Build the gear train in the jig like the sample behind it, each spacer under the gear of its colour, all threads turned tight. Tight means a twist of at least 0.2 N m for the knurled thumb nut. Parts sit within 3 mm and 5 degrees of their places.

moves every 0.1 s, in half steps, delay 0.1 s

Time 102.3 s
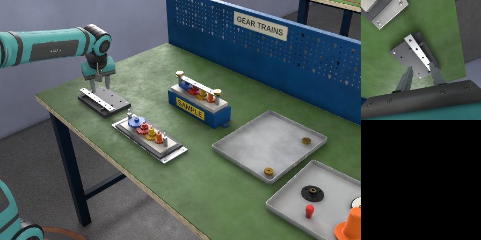C535 R415687580487595528410501456042

R456560542500452500500
R472568526
R485566513500486500500
R493554504
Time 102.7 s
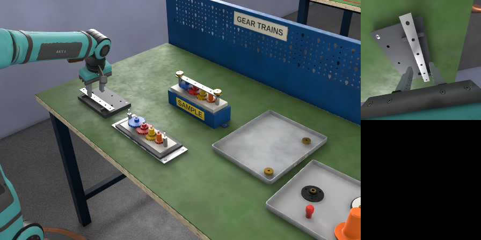C535 R409696587480595524424500435042

R497538500
R499522498
R499512498
hold
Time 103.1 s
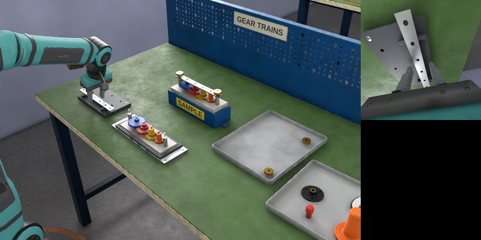C535 R408702587480595523425500434042

hold
hold
hold
R499498498500500500460
R499498498500500500460
